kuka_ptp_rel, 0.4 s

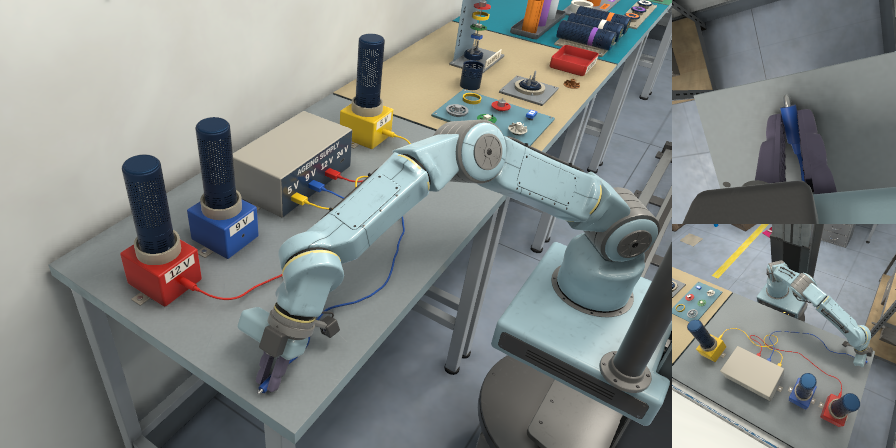R joints -46 55 35 62 -35 49 -29, 372 669 16, 0 50 -87, 100 0 0, 11. Torso joints 319. Camera -22 1079 773, 45 -64 -63, -81 -59 3

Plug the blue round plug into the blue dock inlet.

PTP_REL {A1 0.45, A2 -1.29, A3 0.27, A4 -0.85, A5 0.12, A6 2.40, A7 -1.17}
GRIP(0.0)
